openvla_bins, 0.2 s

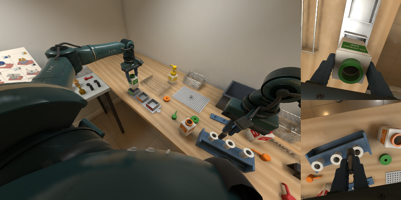R 286 111 366, 0 69 72, -75 -48 45, 9. L -124 -154 699, 1 68 73, -70 53 -48, 56. Base. Camera 539, 0 -69 -73

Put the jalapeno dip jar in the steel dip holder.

130 119 142 128 128 128 18 127 128 129 128 128 128 124 128 128 128
